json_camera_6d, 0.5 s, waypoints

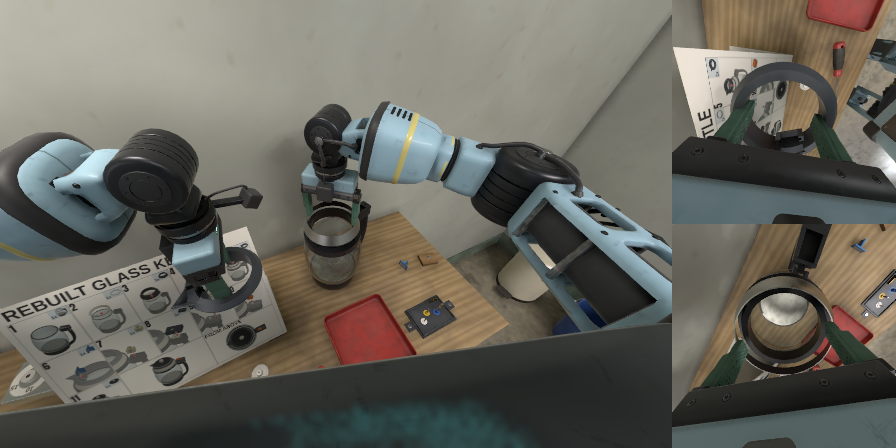R -11 -23 562, 1 69 72, 95 21 -21, 103. L -192 89 400, 1 70 71, 38 65 -65, 75. Base. Camera 639, 0 -70 -72
{"right": {"position": [-0.011, -0.023, 0.562], "rotation": [0.300, -0.691, 0.658, 0.954, 0.210, -0.214], "gripper": 0.103}, "left": {"position": [-0.192, 0.089, 0.400], "rotation": [0.926, -0.273, 0.261, 0.378, 0.655, -0.655], "gripper": 0.075}, "base": [0.000, 0.000, 0.000]}

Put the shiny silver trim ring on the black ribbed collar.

{"right": {"position": [-0.010, -0.013, 0.571], "rotation": [0.300, -0.691, 0.658, 0.954, 0.210, -0.215], "gripper": 0.106}, "left": {"position": [-0.192, 0.089, 0.400], "rotation": [0.926, -0.273, 0.261, 0.378, 0.655, -0.655], "gripper": 0.110}, "base": [0.000, 0.000, 0.001]}
